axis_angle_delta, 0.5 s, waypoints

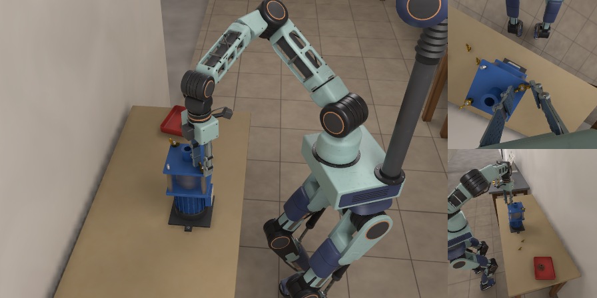R 461 -5 271, -1 -1 -100, -39 92 -1, 41. Base. Camera 649 969 1212, -19 -72 -66, -97 25 0

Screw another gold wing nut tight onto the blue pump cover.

position: -0.1 0.1 0.0; rotation: 0.00 0.00 -1.00 9.0; gripper: 2.9
base: 0.0 0.0 0.0
